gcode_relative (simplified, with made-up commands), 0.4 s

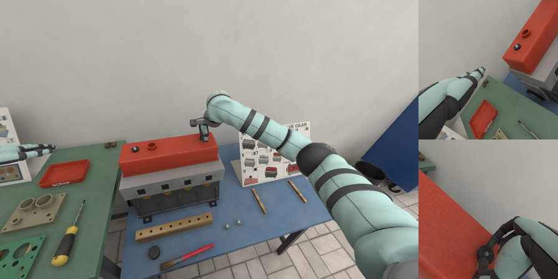R 596 -118 1033, -7 12 -99, 100 3 -7, 11, tips 14 23 91, 14 55 92, 5 38 52. L 437 325 1123, -1 0 -100, -98 21 1, 25, tips 46 -87 63, 22 -120 81, 4 -129 86. Base. Head -14 35. Camera 120 -20 1429, 75 -20 -64, -24 -97 2

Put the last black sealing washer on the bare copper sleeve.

T1 G91 G1 X0.3 Y-0.1 Z-5.0 A0.0 B0.0 C0.0 S12.1
T1 M100 (thumb) -1.1 -8.9 3.2
T1 M100 (index) -1.6 10.6 4.8
T2 G91 G1 X0.0 Y0.0 Z0.0 A0.0 B0.0 C0.0 S24.4
